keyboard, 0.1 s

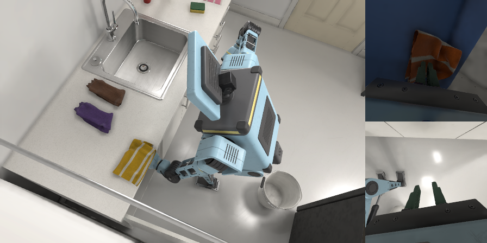R 363 1618 1024, -1 100 0, 14 1 99, 30. L -317 1622 596, -58 75 33, -69 -66 30, 6. Base. Camera 2173, 7 90 43, 100 -7 0

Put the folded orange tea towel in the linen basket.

L> d6 f1 s2 k1 l1 z3
